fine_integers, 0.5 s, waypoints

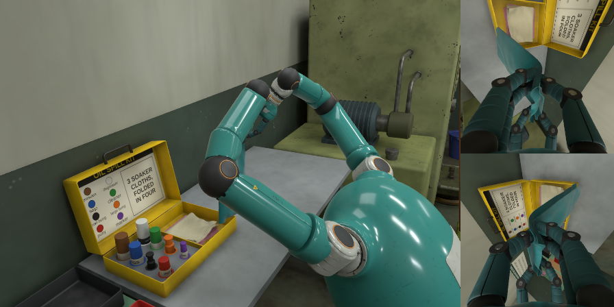R 478 -53 1252, 59 26 -76, -79 0 -61, 0, tips 0 -8 145, 12 4 147, -12 2 146. L 480 48 1254, 60 -23 -76, 79 0 62, 0, tips 0 6 146, 12 -6 147, -12 -5 147. Base. Camera -130 955 1643, 51 -77 -37, -84 -53 -6
47827,-5337,125152,-18270,16697,-3739,0,0,-841,14549,1151,443,14744,-1151,163,14589,47972,4764,125369,18276,16828,4050,0,0,560,14601,1151,-628,14702,-1152,-540,14709,0,0,0

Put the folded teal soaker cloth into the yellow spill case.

47673,-5423,125217,-18207,16589,-3897,0,0,2416,12376,1152,-2367,13032,-1152,-2171,13149,47828,4696,125427,18207,16745,4156,48,0,-2781,12200,1151,2048,13157,-1152,2159,13087,5478,4863,-16
